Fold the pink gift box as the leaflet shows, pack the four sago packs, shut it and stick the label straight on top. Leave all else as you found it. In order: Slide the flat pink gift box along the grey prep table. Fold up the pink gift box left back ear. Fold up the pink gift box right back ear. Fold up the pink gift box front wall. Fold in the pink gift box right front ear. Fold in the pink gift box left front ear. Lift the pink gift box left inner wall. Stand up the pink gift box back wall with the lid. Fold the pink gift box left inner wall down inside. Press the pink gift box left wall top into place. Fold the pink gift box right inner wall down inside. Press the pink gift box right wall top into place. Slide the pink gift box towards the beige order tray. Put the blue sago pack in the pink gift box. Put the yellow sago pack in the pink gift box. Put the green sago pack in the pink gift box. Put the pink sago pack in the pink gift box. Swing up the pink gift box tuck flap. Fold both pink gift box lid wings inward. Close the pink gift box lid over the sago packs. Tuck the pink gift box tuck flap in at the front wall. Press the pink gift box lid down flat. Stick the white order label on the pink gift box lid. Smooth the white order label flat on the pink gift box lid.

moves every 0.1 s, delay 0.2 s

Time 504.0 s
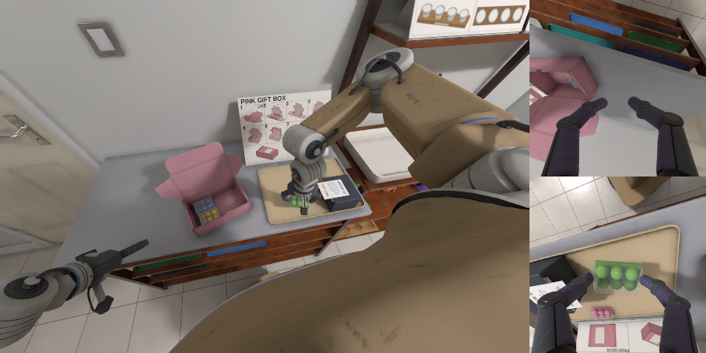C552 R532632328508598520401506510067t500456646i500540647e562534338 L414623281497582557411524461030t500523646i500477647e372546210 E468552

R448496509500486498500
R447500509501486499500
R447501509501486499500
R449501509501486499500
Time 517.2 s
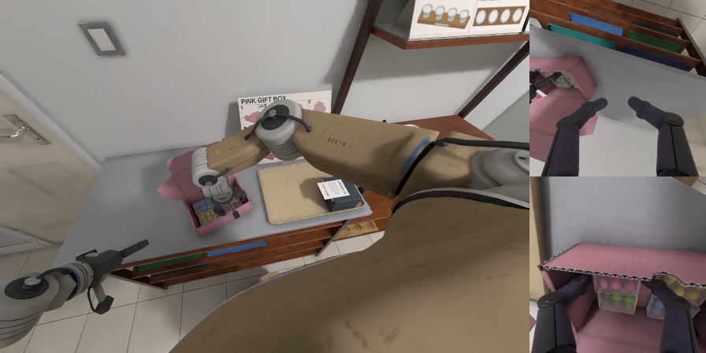C552 R471652331501597525415514449072t500454646i500542647e513553316 L414623281497582557411524461030t500523646i500477647e373546210 E468552

R502479499
R501462499
R501454499t500501500i500502500
R501455499e502469506
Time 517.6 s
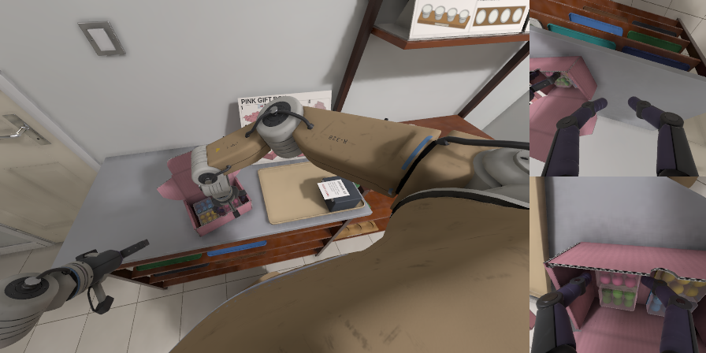C552 R471644331501597525415514449073t500453646i500543647e515547319 L414623281497582557411524461030t500523646i500477647e373546210 E468552

R501471499
Rt500501500
hold
hold
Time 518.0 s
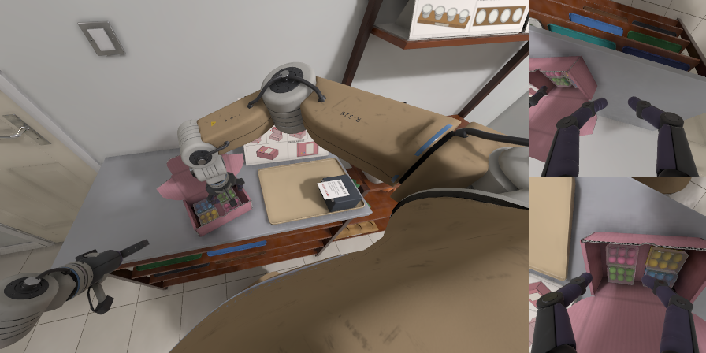C552 R470632331501597525415514449074t500454646i500544647e515538321 L414623281497582557411524461030t500523646i500477647e373546210 E468552

R502498499
hold
Re500503500 L502497499e500502502
R501498500e501505501 Le499503503
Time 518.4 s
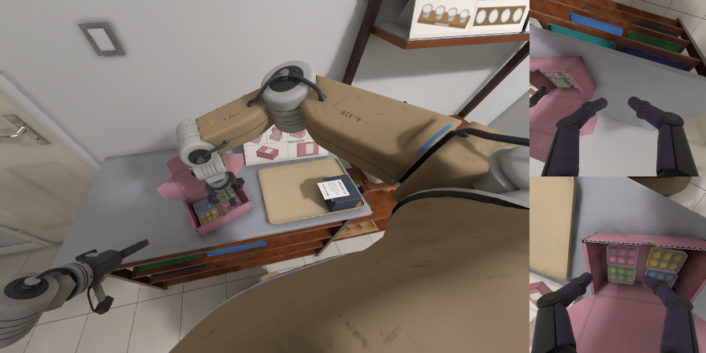C552 R470631330501597525415514449073t500454646i500544647e515538321 L414623281497582557411524461030t500523646i500477647e373545210 E468552

Re501506501 L501498500e499503504
Re501506501 Le500503504
R502499499e501507501 Le500504504
Re500505500 L502498500e500503504
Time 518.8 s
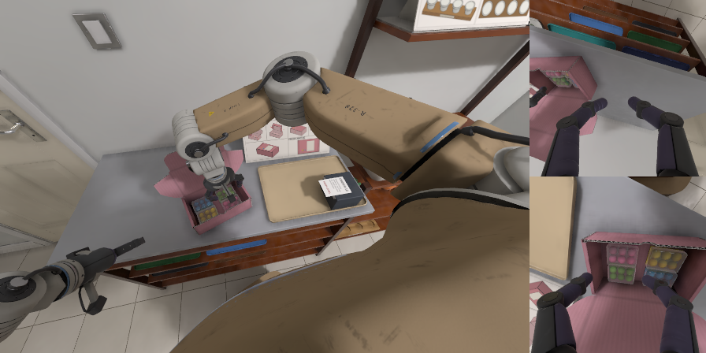C552 R470624330501597525415514449073t500454646i500544647e516533322 L414615281497582557411524461030t500523646i500477647e373540211 E468552

Re500505500 Le500503503
R501499499 L502499500
hold
hold
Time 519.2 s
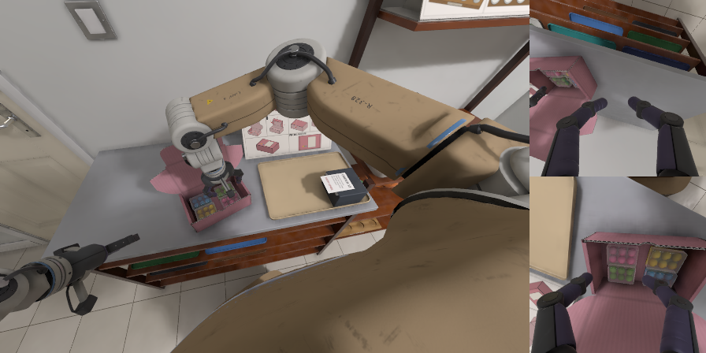C552 R470620330501597525415514449073t500454646i500544647e517531322 L414612281497582557411524461030t500523646i500477647e373537212 E468552

hold
R510490505493508511500t500504500i500497500e532490521 L513500508498500497500
R519481510485516521500t500503500i500495500e565488538 L524501517497500493500
R524478512482519525500t500504500 L529500522496501492500
R522477512482520526500t500505500i500495500 L529501521496501492500
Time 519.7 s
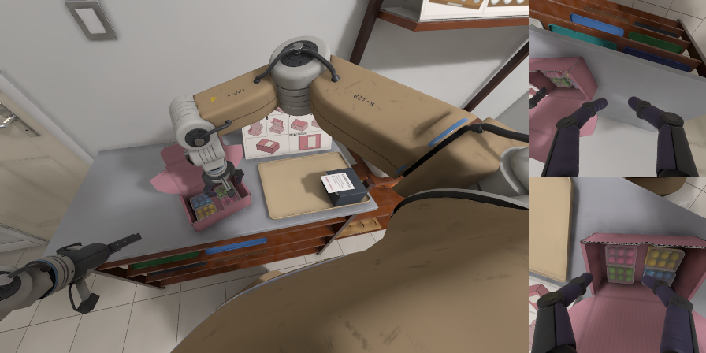C552 R474616332489598516409496459069t500457646i500542647e531528331 L420612285502583555413528460030t500523646i500477647e376537219 E468552

R520477510483519525500i500495500 L527502518496500492500
R520477510483519525500t500505500i500495500 L526501518496500492500
R520479510482519525500t500505500i500495500 L526501519497501492500
R519479511481519524500t500505500i500495500 L526502519497501492500e514504520
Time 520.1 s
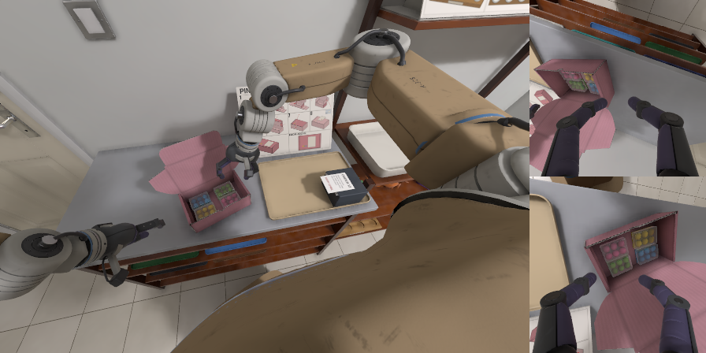C552 R481607336454589500411455493058t500462646i500537647e566533337 L431614293512586549416536459030t500523646i500477647e380538229 E468552

R516479514478519522500t500505500i500495500 L527502519496500491500e514503520
R510481517475518518500t500505500i500495500 L526501520497500492500
R501484520471517513500t500505500i500495500 L526502520497501492500
R494487521469514508500t500503499i500496499 L525502518497501492500
